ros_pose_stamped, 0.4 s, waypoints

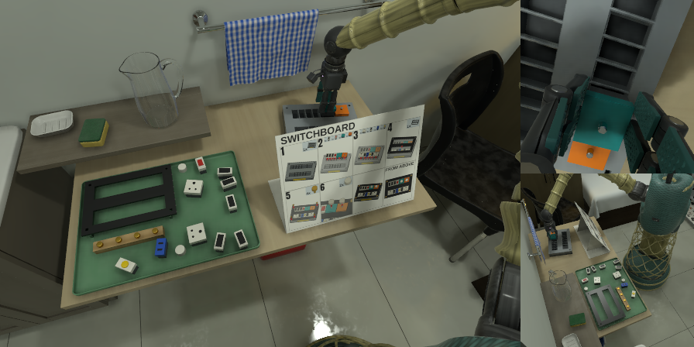R 616 -729 87, -1 1 -100, 60 -80 -1, 46. Base. Camera 367 64 800, 31 -47 -82, -83 -55 0
pose: {position: {x: 0.6156, y: -0.7293, z: 0.0873}, orientation: {x: -0.948, y: -0.317, z: 0.002, w: 0.004}}
gripper: {position: 0.0462}
base: {forward: 0.0000, left: 0.0000, turn_left: 0.000}

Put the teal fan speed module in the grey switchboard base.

pose: {position: {x: 0.6151, y: -0.7293, z: 0.0781}, orientation: {x: -0.948, y: -0.317, z: 0.002, w: 0.004}}
gripper: {position: 0.0342}
